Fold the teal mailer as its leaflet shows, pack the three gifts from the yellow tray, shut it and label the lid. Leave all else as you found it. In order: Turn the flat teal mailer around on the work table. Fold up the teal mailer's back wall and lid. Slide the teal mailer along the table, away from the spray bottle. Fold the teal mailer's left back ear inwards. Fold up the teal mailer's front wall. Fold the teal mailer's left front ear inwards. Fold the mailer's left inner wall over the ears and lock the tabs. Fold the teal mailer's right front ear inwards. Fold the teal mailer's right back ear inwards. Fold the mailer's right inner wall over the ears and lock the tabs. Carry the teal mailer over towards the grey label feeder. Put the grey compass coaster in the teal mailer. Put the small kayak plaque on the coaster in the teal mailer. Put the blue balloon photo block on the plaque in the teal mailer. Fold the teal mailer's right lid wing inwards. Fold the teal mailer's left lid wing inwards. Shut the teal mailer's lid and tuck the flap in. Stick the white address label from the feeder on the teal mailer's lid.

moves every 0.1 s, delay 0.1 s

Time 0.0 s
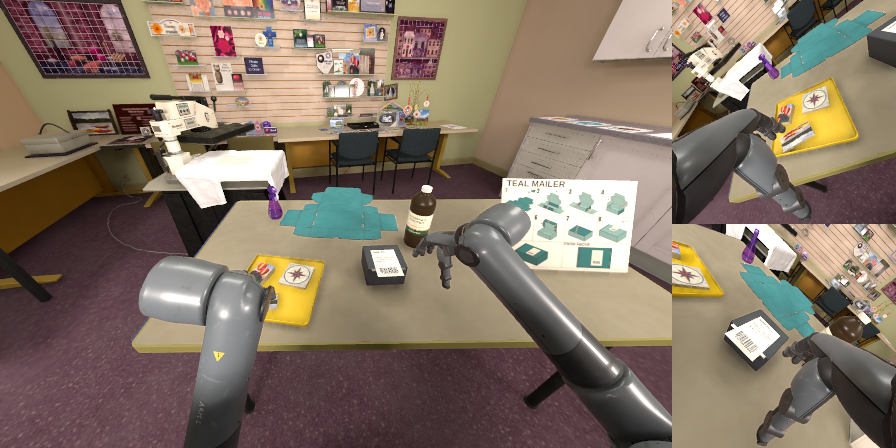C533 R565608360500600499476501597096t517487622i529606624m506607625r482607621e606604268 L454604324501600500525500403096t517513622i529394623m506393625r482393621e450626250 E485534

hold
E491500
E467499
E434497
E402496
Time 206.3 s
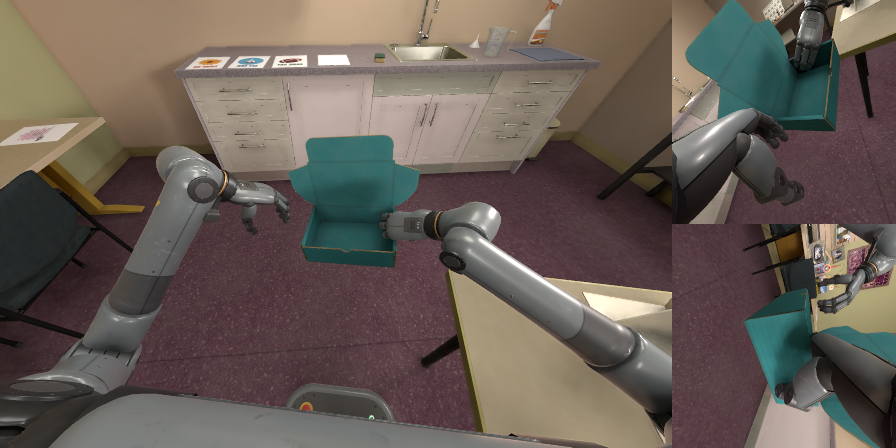C548 R541622350505577563400499508004t516539622i525559624m506560624r486560621e615593249 L458610346500600500417500445064t517493623i527413625m506413625r484413621e403609268 E506549

R501499499 L501499499 B503501509
B503501504
B509501502
B520501501
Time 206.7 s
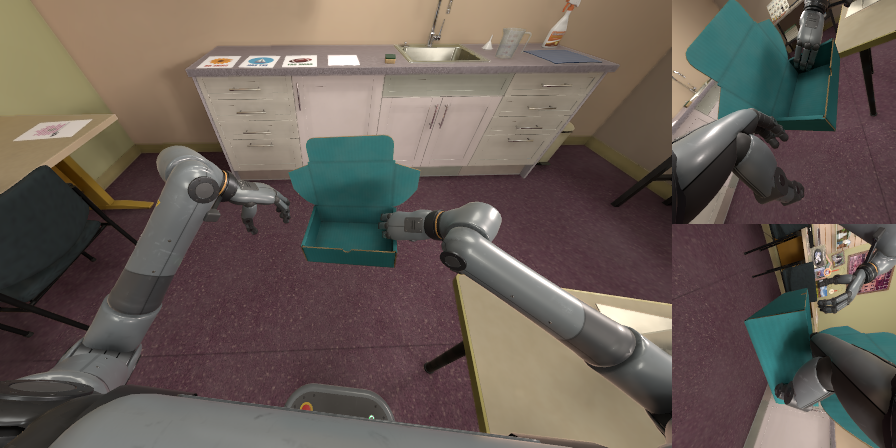C548 R542622350505577563400499508004t516539622i525559624m506560624r486560621e615593249 L459610346500600500417500445064t517493623i527413625m506413625r484413621e403609269 E506549

B532501497
B543500491
B552500488
B558499488
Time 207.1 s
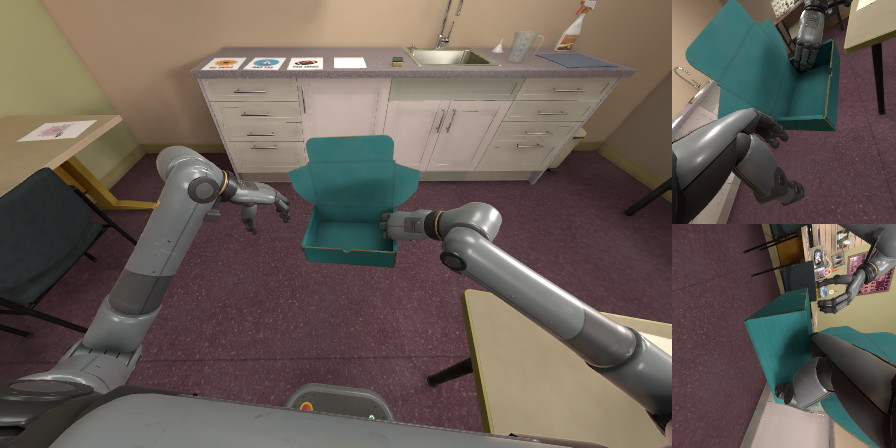C548 R542621350505577564400500508004t516539622i525559624m506560624r486560621e616593249 L459610346500600500417500445064t517493623i527413625m506413625r484413621e404609269 E506549

B562499489
B563498490
B563498492
B559498493
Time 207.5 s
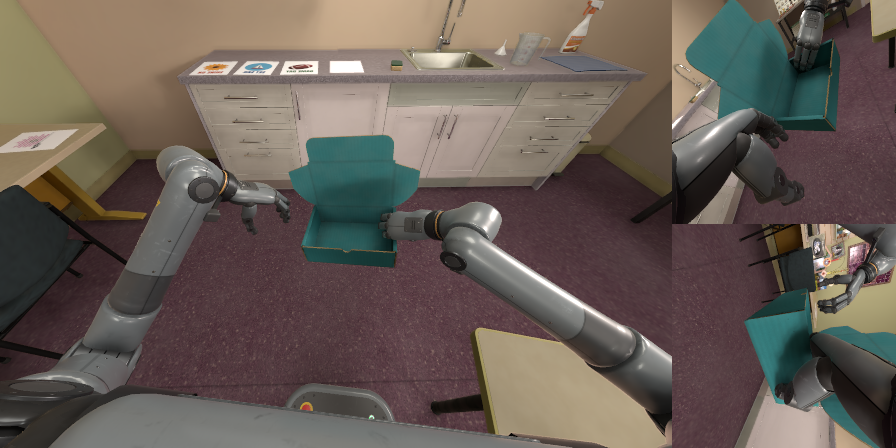C548 R542622350505577563400499508004t516539622i525559624m506560624r486560621e615593249 L459610346500600500417500445064t517493623i527413625m506413625r484413621e404609269 E506549

B552498496
B544498496
B535498498
B524498499
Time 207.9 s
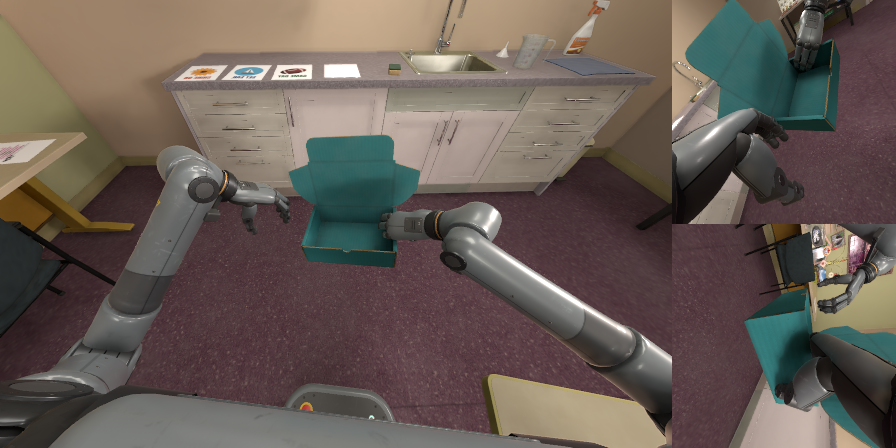C548 R542622349505577563400499508004t516539622i525559624m506560624r486560621e615593248 L459610346500600500417500445064t517493623i527413625m506413625r484413621e403609268 E506549

B511498501
B503498501
B504498499
B508498495
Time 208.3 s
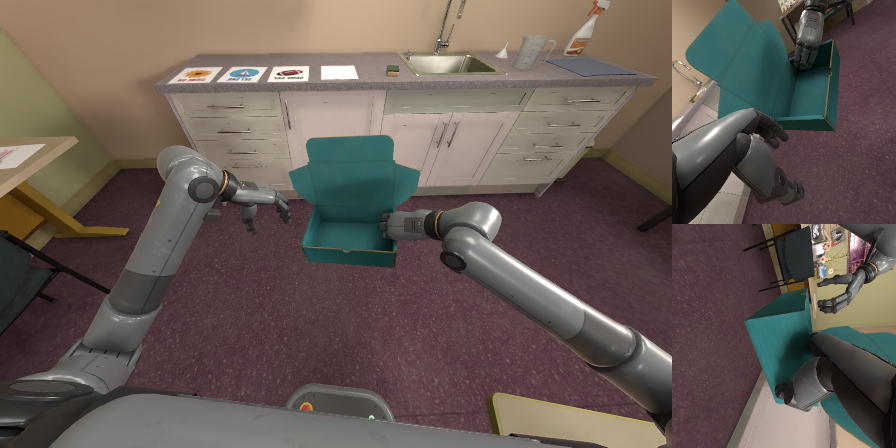C548 R542622349505577563400499508004t516539622i525559624m506560624r486560621e615593248 L459610346500600500417500445064t517493623i527413625m506413625r484413621e403609268 E506549

B513498490
B518498487
B522498485
B525498484
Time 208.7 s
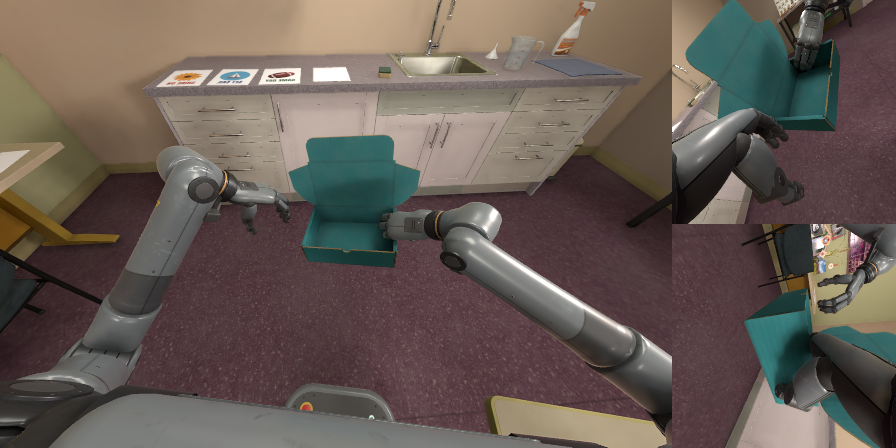C548 R542622350505577563400499508004t516539622i525559624m506560624r486560621e615593249 L459610346500600500417500445064t517493623i527413625m506413625r484413621e404609269 E506549

Rt504523490i499486494r500496499 B528498481
B533498478
L501501501 B537498475
B540498473
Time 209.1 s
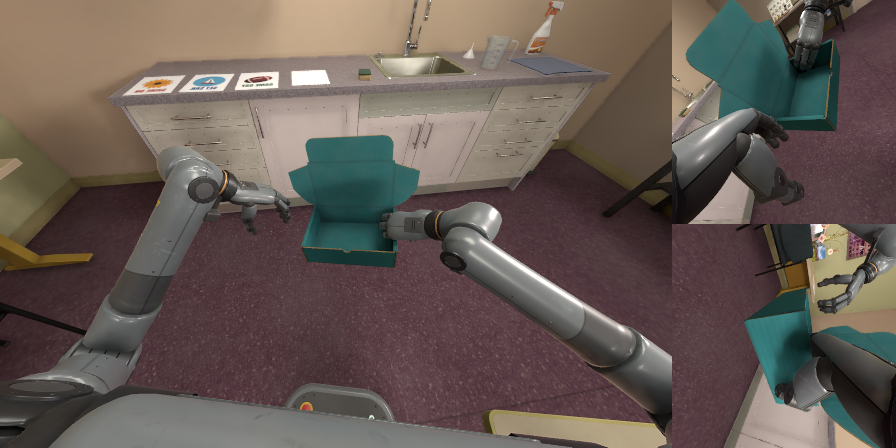C548 R542621350505577564400499508004t516539622i525558624m506560624r486561621e616593249 L459610346500600500417500445064t517493623i527413625m506413625r484413621e404609269 E506549

R501500500 B543497470
B547497467
B550497465
L501500501 B552498464
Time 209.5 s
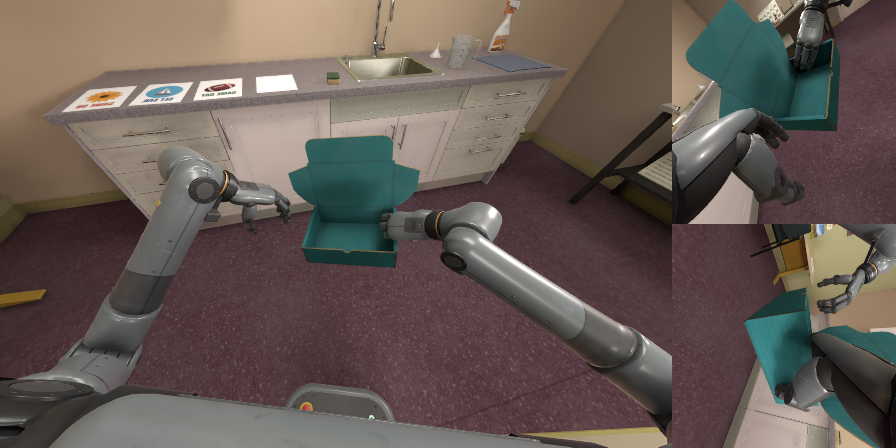C548 R542621350505577564400499508004t516539622i525558624m506560624r486561621e616593249 L459610346500600500417500445064t517493623i527413625m506413625r484413621e404609269 E506549

B555498461
B558498459
B561497455
B563497453
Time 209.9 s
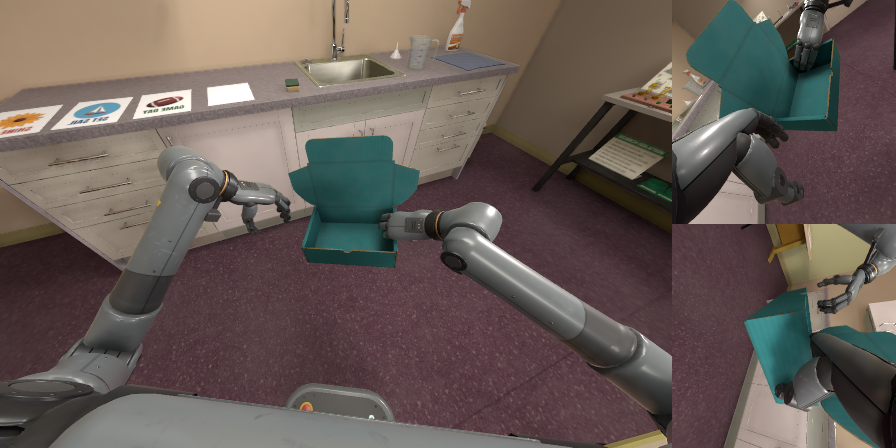C548 R542621350505577564400499508004t516539622i525558624m506560624r486561621e616593249 L459610346500600500417500445064t517493623i527413625m506413625r484413621e404609269 E506549

R501500500 B565497452
B566498452
B568497448
B569497445
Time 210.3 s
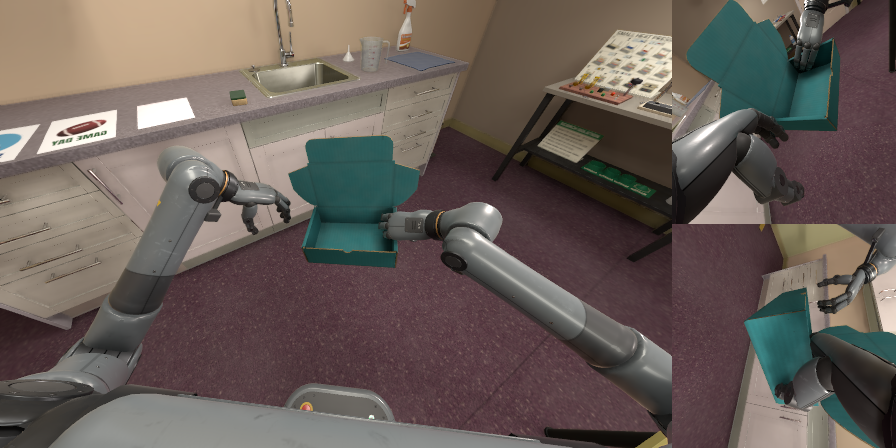C548 R542622349505577563400499508004t516539622i525558624m506560624r486561621e616593249 L459610346500600500417500445064t517493623i527413625m506413625r484413621e404609269 E506549

B571497443
B572497444
L501500500 B573497441
B574496440
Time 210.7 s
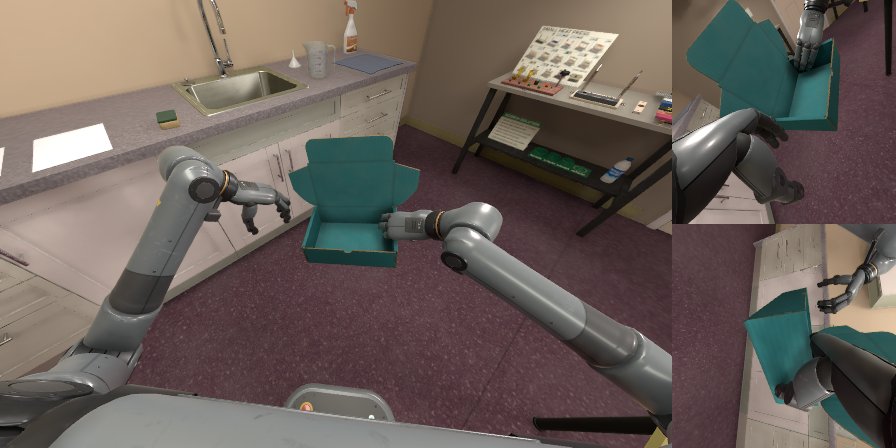C548 R542622349505577563400499508004t516539622i525558624m506560624r486561621e616593249 L459610346500600500417500445064t517493623i527413625m506413625r484413621e404609269 E506549

B574496440
B574496440
B574496441
R501499499500501500500 B574496440
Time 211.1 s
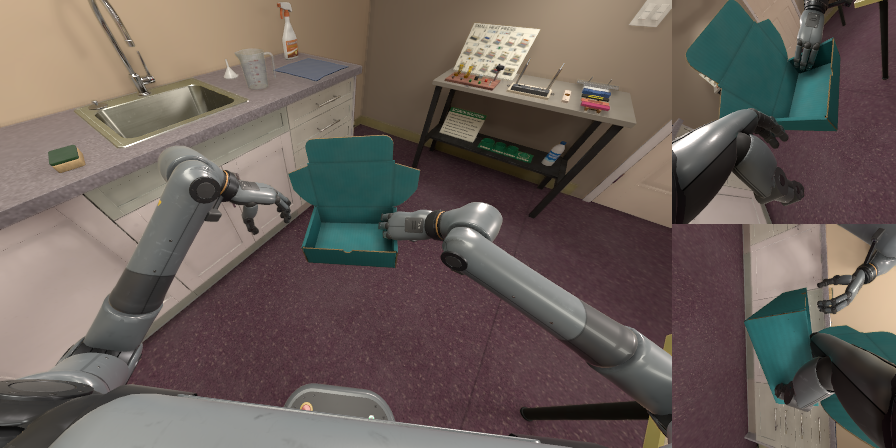C548 R542622349505577563400499508004t516539622i525558624m506560624r486561621e616593248 L459610346500600500417500445064t517493623i527413625m506413625r484413621e404609269 E506549

R501500500 B572496441
B571496442
B571496442
B569496444
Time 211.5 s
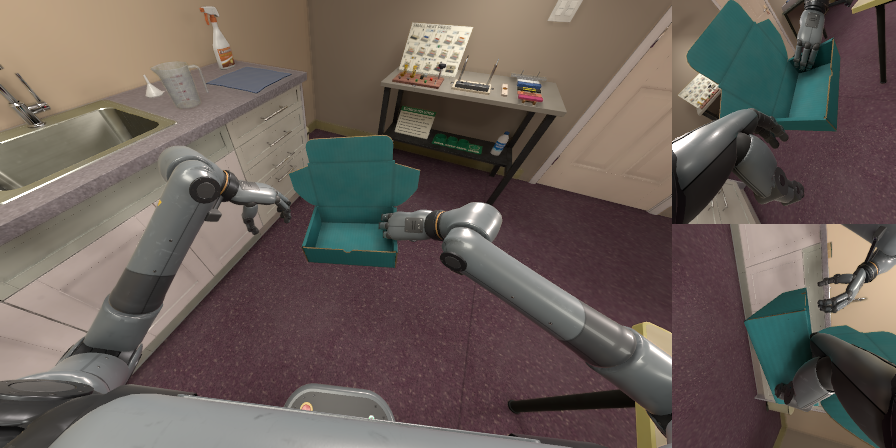C548 R542622349506577563400500509004t516539622i525558624m506560624r486561621e616593249 L459610346500600500417500445064t517493623i527413625m506413625r484413621e404609269 E506549

B568496445
B566496448
B565497450
L500499499 B562497452
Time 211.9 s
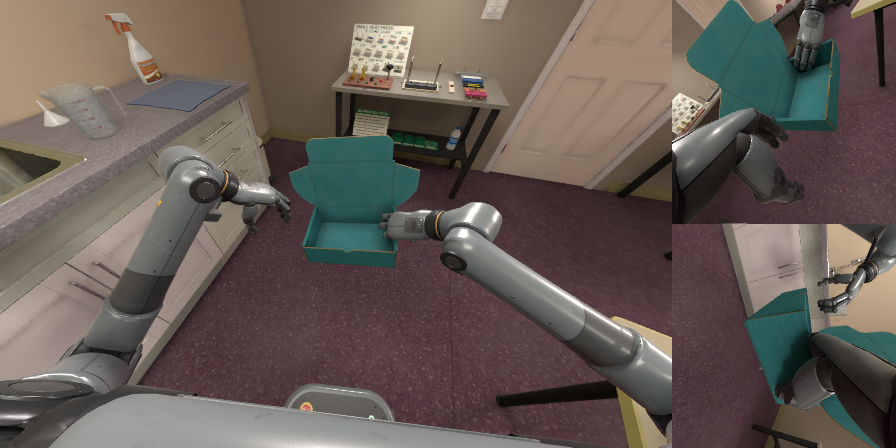C548 R542622349506577563400500509004t516539622i525558624m506560624r486561621e616593248 L459610346500600500417500445064t517493623i527413625m506413625r484413621e404609269 E506549

B559497453
B557497454
R500499499 B554498458
B552498461
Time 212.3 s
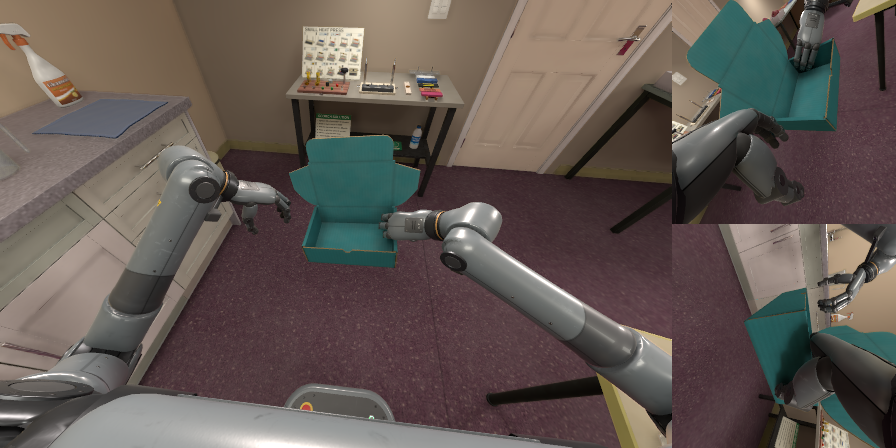C548 R542622349506577563400500509004t516539622i525558624m506560624r486561621e616593248 L459610346500600500417500445064t517493623i527413625m506413625r484413621e404609269 E506549

B549498463
B545498464
Rt503523490r500495498 B541498468
B538499471
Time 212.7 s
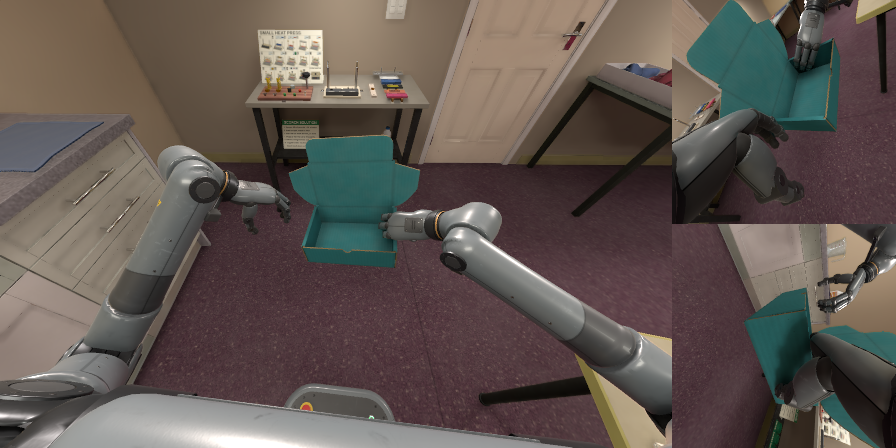C548 R542622349506577563400500509004t516539622i525558624m506560624r486561621e615593248 L459610346500600500417500445064t517493623i527413625m506413625r484413621e404609268 E506549

B535499475
B532499478
B527499480
R500499499 B523499484
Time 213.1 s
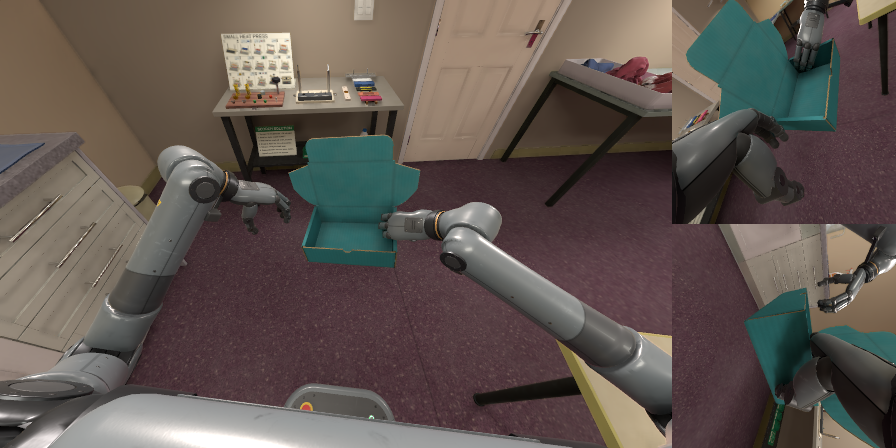C548 R542622349506577563400500509004t515539622i525558624m506560624r486560621e615593248 L459610346500600500417500445064t517493623i527413625m506413625r484413621e404609268 E506549

R499499499 L499499498 B519500487
B515500491
B512500492
B508500493
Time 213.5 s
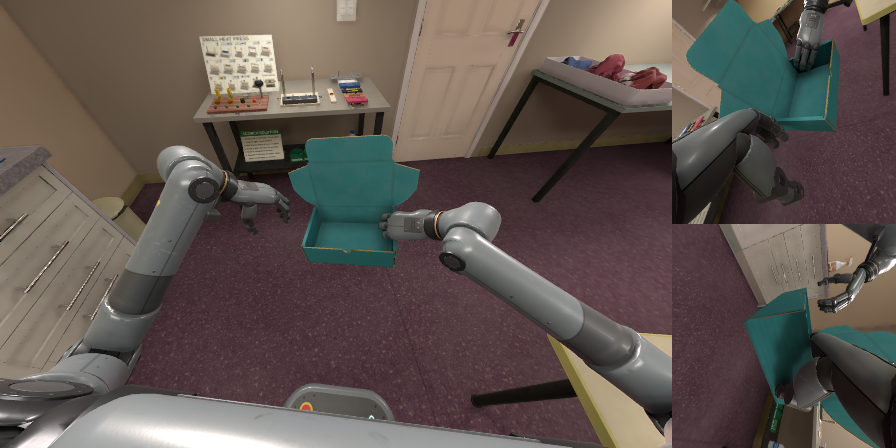C548 R542622350506577563400500509004t515539622i525558624m506560624r486560621e615593249 L459610346500600500417500445064t517493623i527413625m506413625r484413621e403609268 E506549

hold
B502500497
B504500496
B509500494
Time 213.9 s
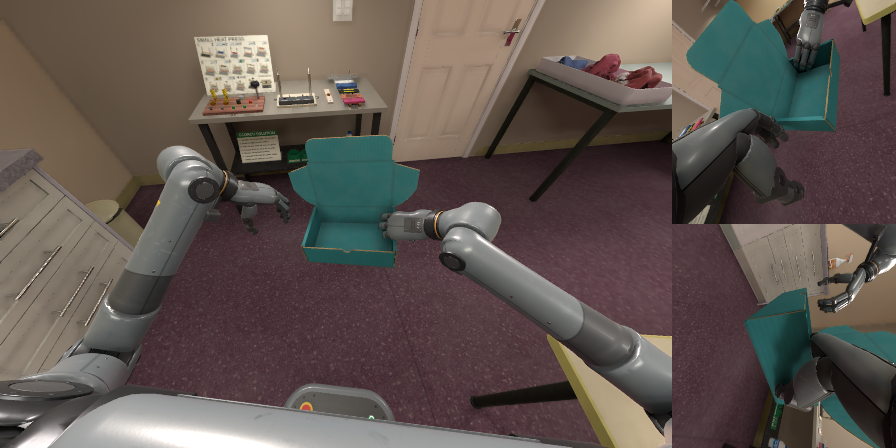C548 R542622350506577563400500509004t515539622i525558624m506560624r486560621e615593249 L459610346500600500417500445064t517493623i527413625m506413625r484413621e403609269 E506549

B514500493
B518500492
R500500501500499501500 B521500492
B525500491
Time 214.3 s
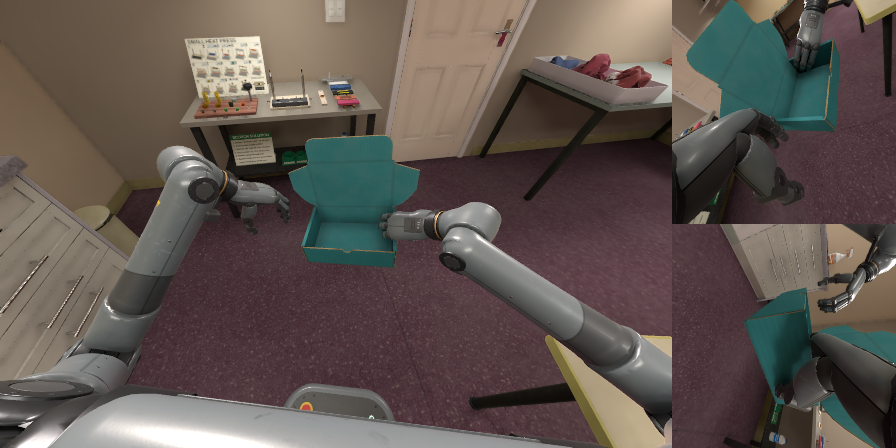C548 R542622350506577563400500509004t515539622i525558624m506560624r486560621e615593249 L459610346500600500417500445064t517493623i527413625m506413625r484413621e403609269 E506549

R500499500500500500500 B529500490
B533500488
B537500485
B541499483
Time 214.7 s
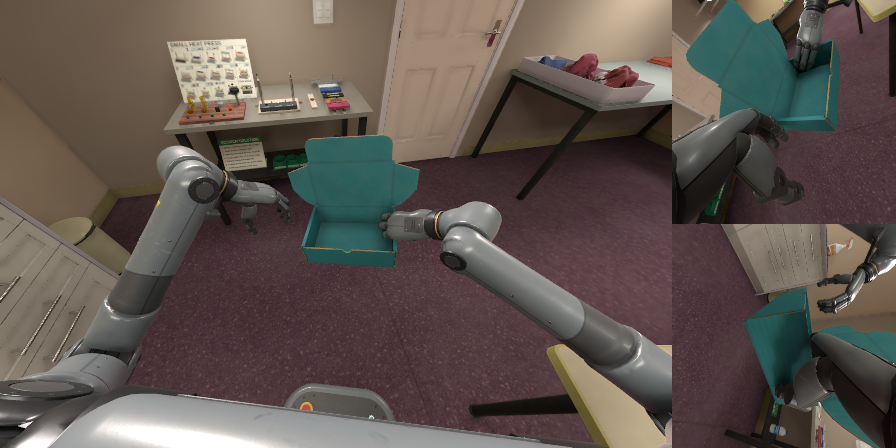C548 R542621350505577563400500509004t515539622i525558624m506560624r486560621e615593249 L459610346500600500417500445064t517493623i527413625m506413625r484413621e404609269 E506549

B544499481
B547499480
R501501500 B550499479
B554499477
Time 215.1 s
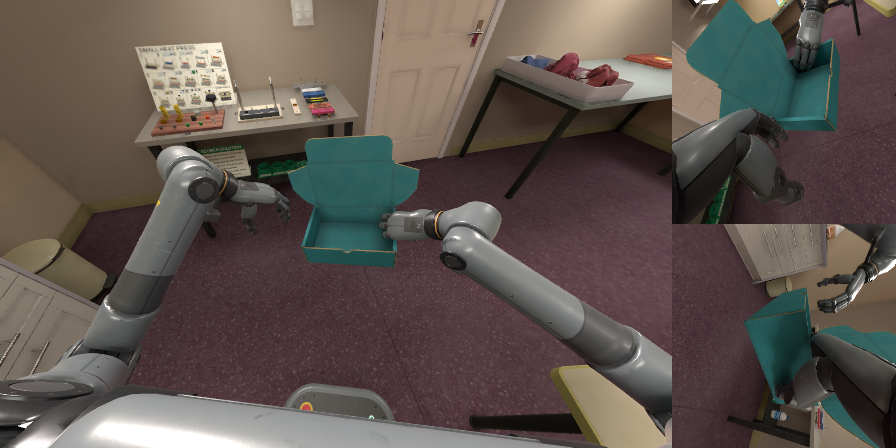C548 R542621350505577563400500509004t515539622i525558624m506560624r486560621e615593249 L459610346500600500417500445064t517493623i527413625m506413625r484413621e403609269 E506549

B556499476
L501500501 B559499475
Rt504523490m500492496 B561498473
B563498471
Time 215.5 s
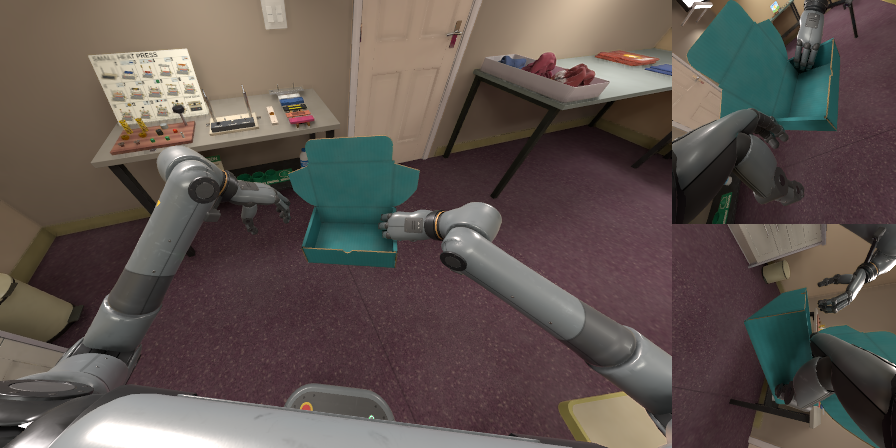C548 R542622350505577563400500509004t515539622i525558624m506560624r486560621e616593249 L459610346500600500417500445064t517493623i527413625m506413625r484413621e404609269 E506549

B566498471
B567498472
B569498471
B571498470
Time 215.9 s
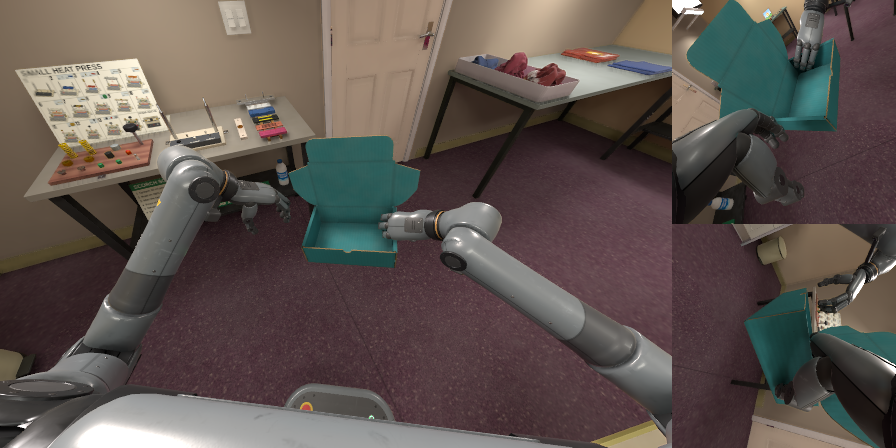C548 R542622349505577563400500509004t515539622i525558624m506559624r486560621e615593249 L459610346500600500417500445064t517493623i527413625m506413625r484413621e404609269 E506549

B571498470
B573498468
B573498468
B574498468
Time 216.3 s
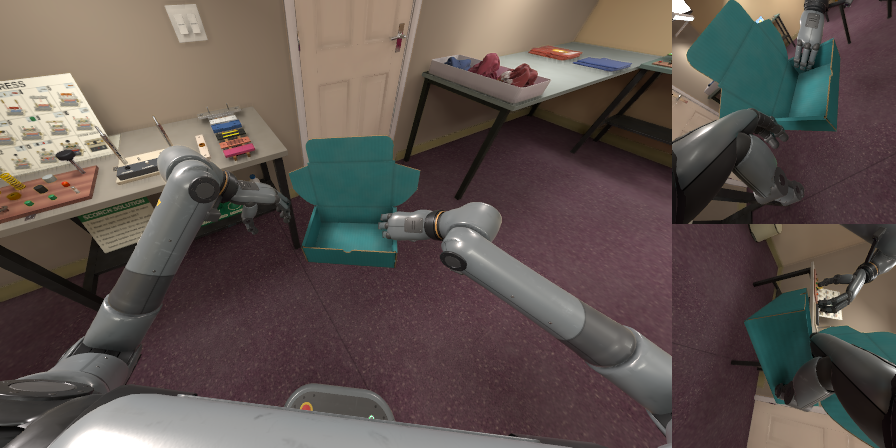C548 R542622349505577563400500509004t515539622i525558624m506559624r486560621e616593249 L459610346500600500417500445064t517493623i527413625m506413625r484413621e404609269 E506549

B574497468
B574497468
B574497469
B574498470
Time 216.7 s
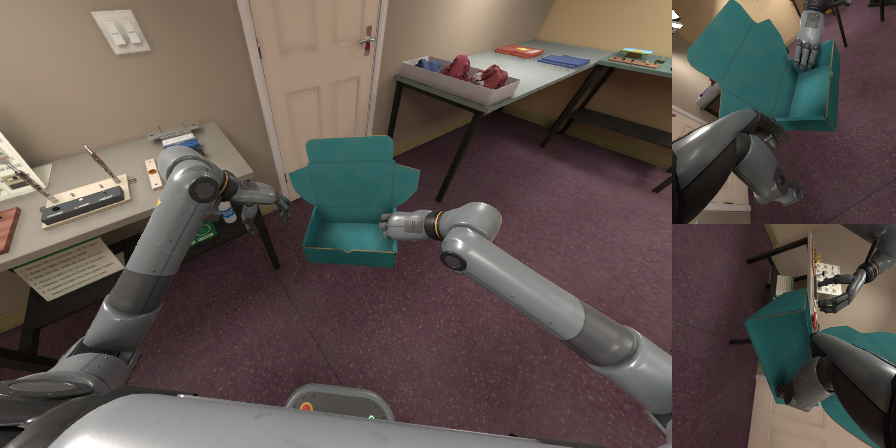C548 R542622349505577563400500509004t515539622i525558624m506559624r486560621e616593249 L459610346500600500417500445064t517493623i527413625m506413625r484413621e404609269 E506549

B573498470
B572498470
B570498469
B569498470
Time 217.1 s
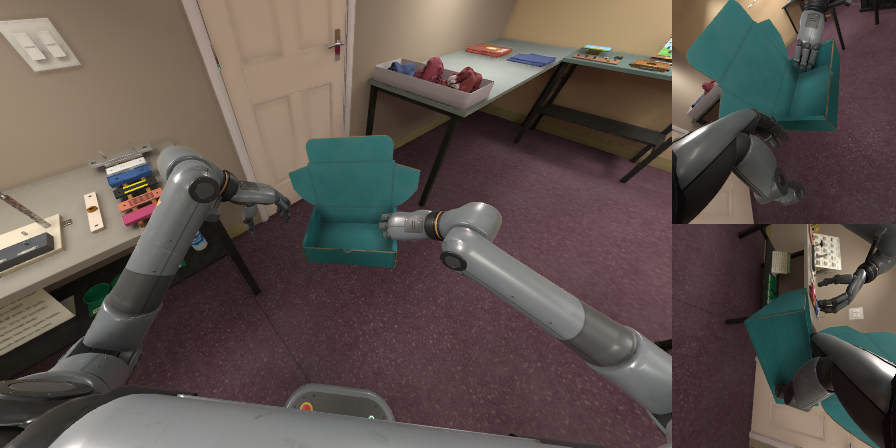C548 R542622349505577563400500509004t515539622i525558624m506559624r486560621e616593248 L459610346500600500417500445064t517493623i527413625m506413625r484413621e404609268 E506549

B568498471
B567498472
B564498473
B562498474
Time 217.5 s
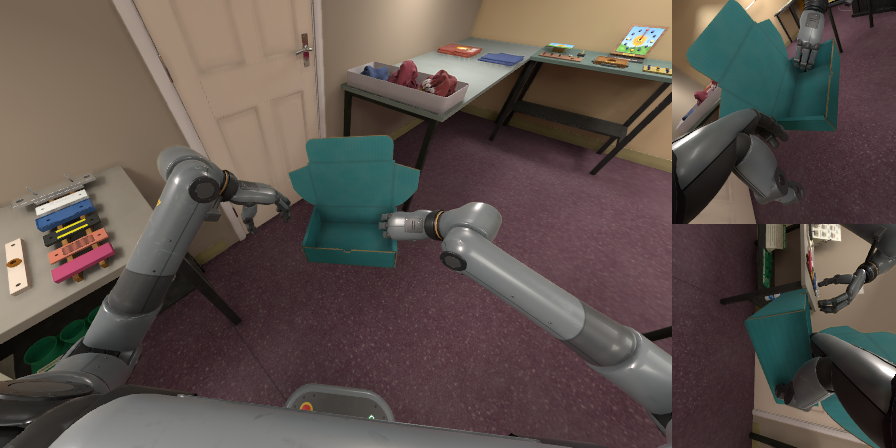C548 R542622349505577563400500509004t515539622i525558624m506559624r486560621e615593248 L459610346500600500417500445064t517493623i527413625m506413625r484413621e404609269 E506549

B560498475
B557498477
B554499479
B552499481
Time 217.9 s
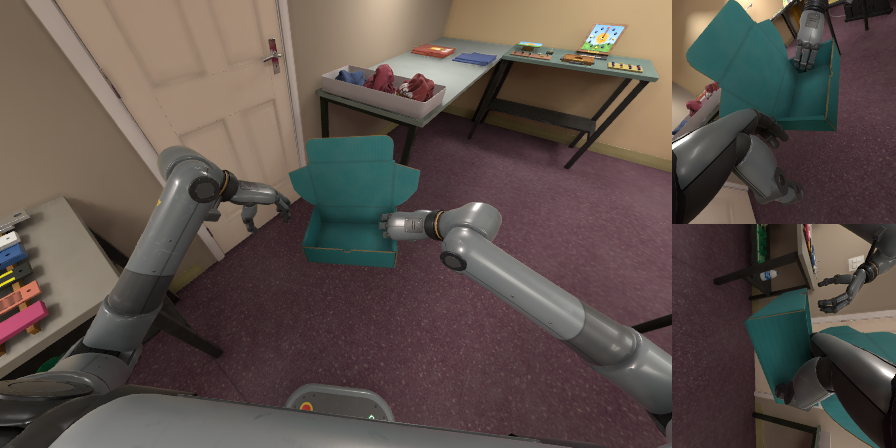C548 R542622349505577563400500509004t515539622i525558624m506559624r486560621e615593248 L459610346500600500417500445064t517493623i527413625m506413625r484413621e404609268 E506549

B548499481
B545499481
R500499499 B542499483
L499499499 B538499485
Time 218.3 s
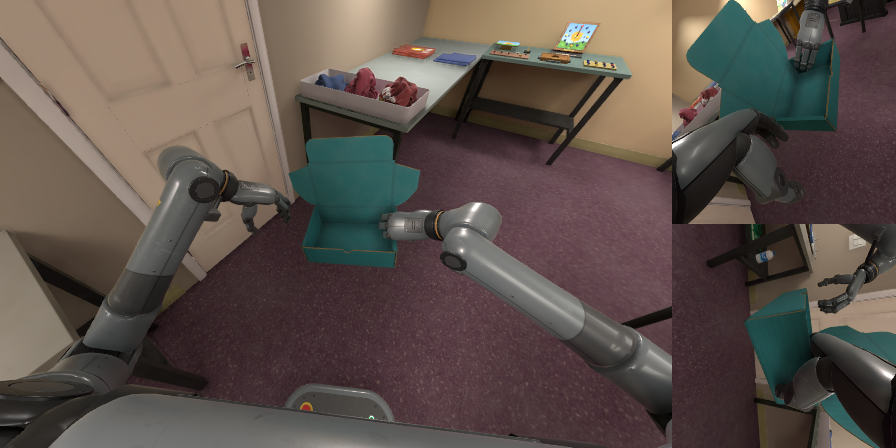C548 R542622349505577563400500509004t515539622i525558624m506559624r486560621e615593248 L459610346500600500417500445064t517493623i527413625m506413625r484413621e404609269 E506549

R499499500 L499500499 B534499487
B531500490
B527500492
B523500492
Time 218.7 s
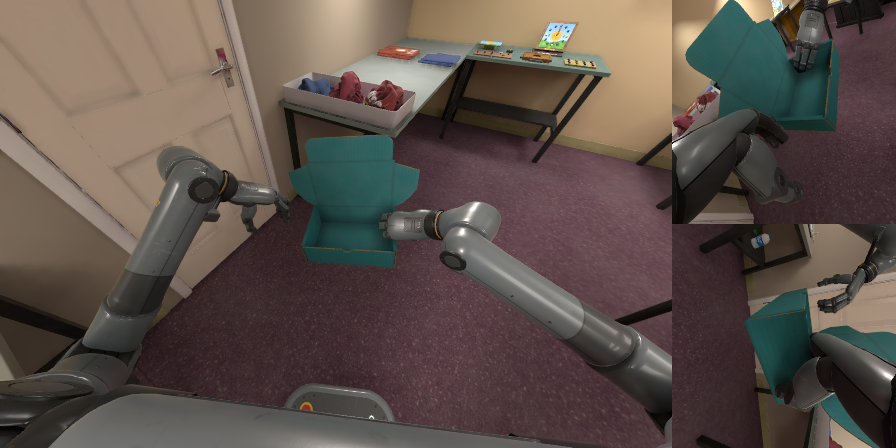C548 R542622350505577563400500509004t515539622i525558624m506559624r486560621e615593249 L458610346500600500417500445064t517493623i527413625m506413625r484413621e403609268 E506549

B519500491
B515500493
B511500495
B507500496
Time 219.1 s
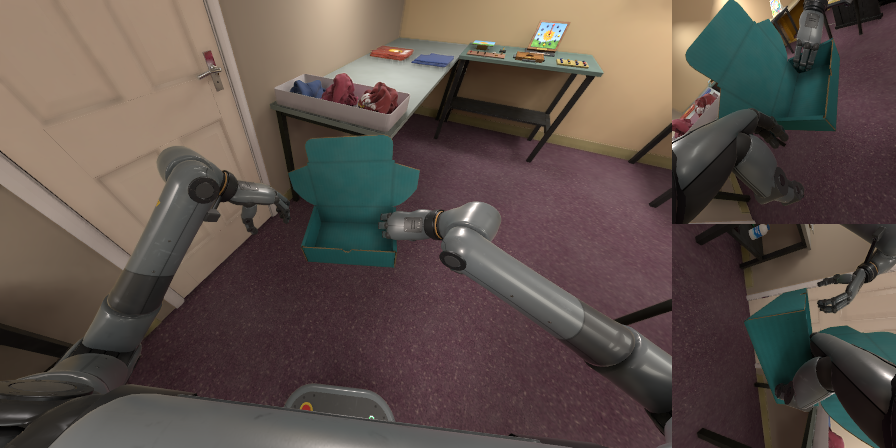C548 R541622349505577563400500509004t515539622i525558624m506559624r486560621e615593249 L458610346500600500417500445064t517493623i527413625m506413625r484413621e403609268 E506549

hold
hold
L500499499
hold
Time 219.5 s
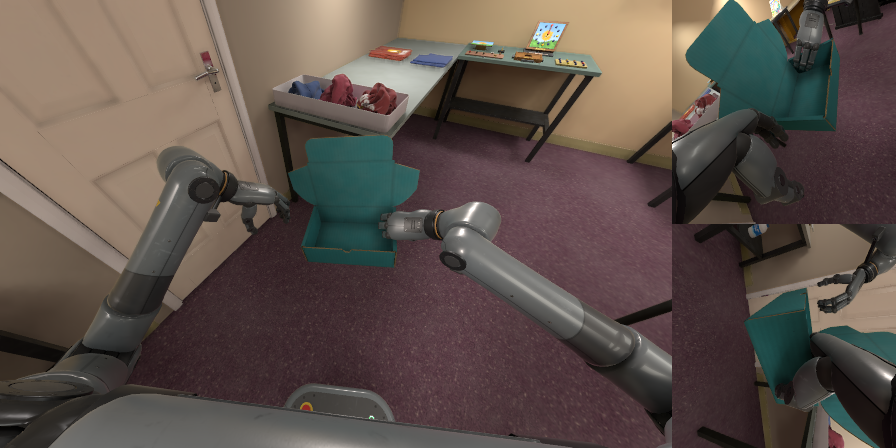C548 R542622350505577563400500509004t515539622i525558624m506559624r486560621e615593249 L459610346500600500417500445064t517493623i527413625m506413625r484413621e403609268 E506549

hold
hold
hold
Rt505523490m500493497
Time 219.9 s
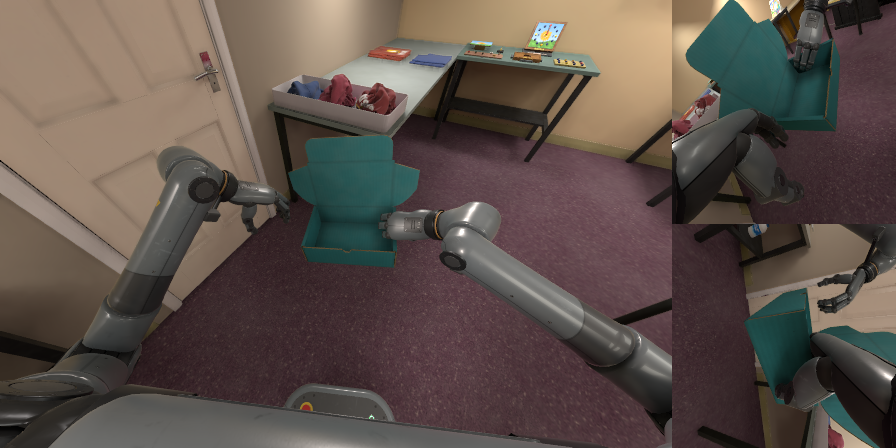C548 R542622350505577563400500509004t515539622i525558624m506559624r486560621e615593249 L459610346500600500417500445064t517493623i527413625m506413625r484413621e403609268 E506549

hold
hold
B501500499
B506500493
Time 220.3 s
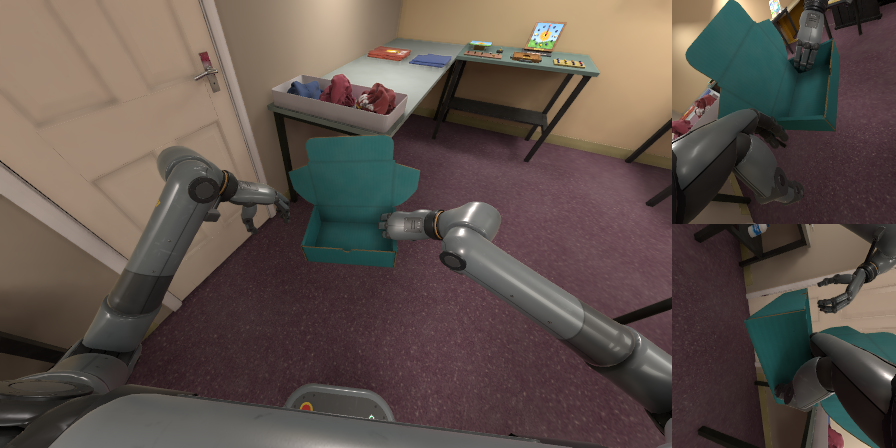C548 R542622350505577563400500509004t516539622i525558624m506559624r486560621e615593249 L459610346500600500417500445064t517493623i527413625m506413625r484413621e403609269 E506549

B514500485
B523500476
B530499469
L502501502 B537499462
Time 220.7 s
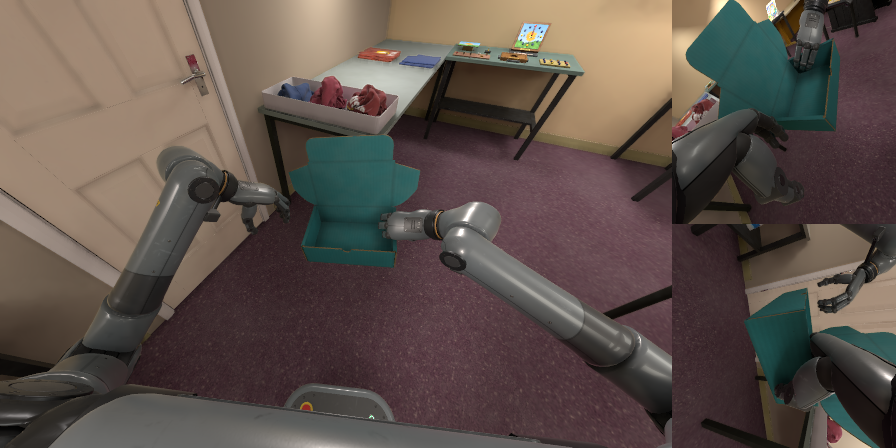C548 R542621350505577563400500509004t516539622i525558624m506559624r486560621e616593250 L459610346500600500417501445064t517493623i527413625m506413625r484413621e404609269 E506549

R501500500 B543498456
B549498450
B554497443
R502501501 B559497439
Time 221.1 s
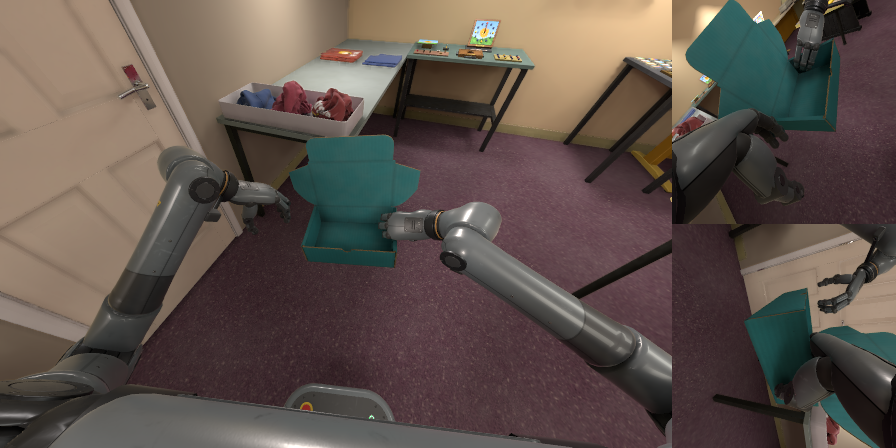C548 R542621350505577563400500509004t516539622i525558624m506559624r486560621e616593249 L459610346500600500417500445064t517493623i527413625m506413625r484413621e404609269 E506549

L501500501 B563496434
B566496430
B568495427
B569495427
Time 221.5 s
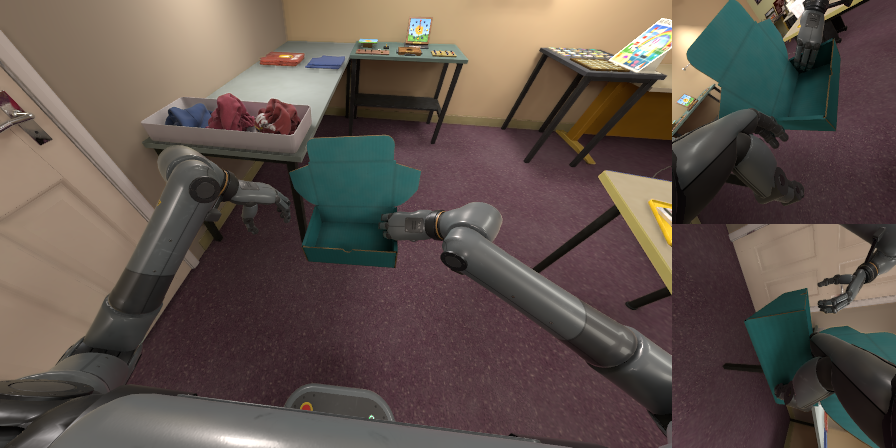C548 R542622349505577563400500509004t516539622i525558624m506559624r486560621e616593249 L459610346501600500417500445064t517493623i527413625m506413625r484413621e404609269 E506549

B570495427
B569495429
B567495429
B565495431
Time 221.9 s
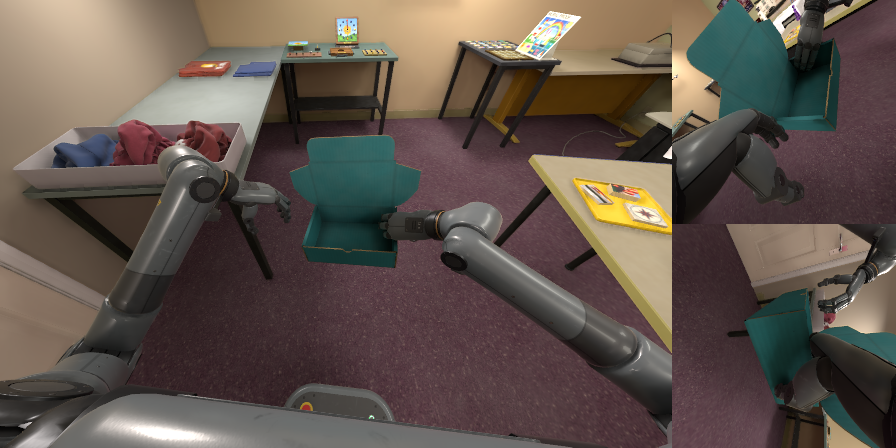C548 R542622349505577563400500509004t516539622i525558624m506559624r486560621e616592248 L459610346500600500417500445064t517493623i527413625m506413625r484413621e404609269 E506549

B562496436
B558496441
B553497445
B548497450
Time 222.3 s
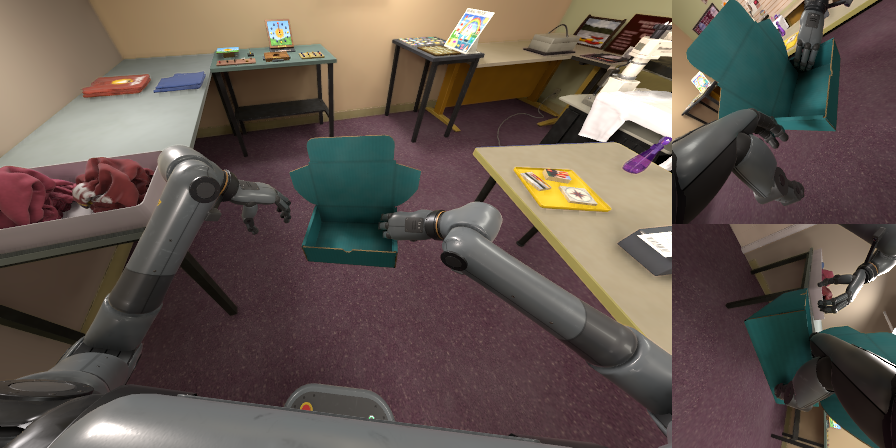C548 R542622349505577563400500509004t516539622i525558624m506559624r486560621e616592248 L459610346500600500417500445064t517493623i527413625m506413625r484413621e404609269 E506549

B542498456
R499499499 B535498463
B528498472
L499499498 B521499481
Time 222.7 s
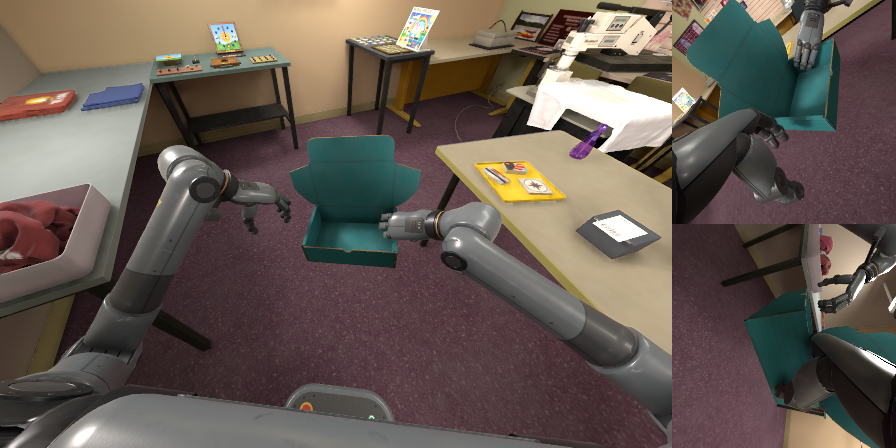C548 R542622349505577563400500509004t516539622i525558624m506559624r486560621e615593248 L459610346500600500417500445064t517493623i527413625m506413625r484413621e403609268 E506549

L499499498 B513499491
R498498499 L498499498 B506499496
L498499498 B502499495
B504499489
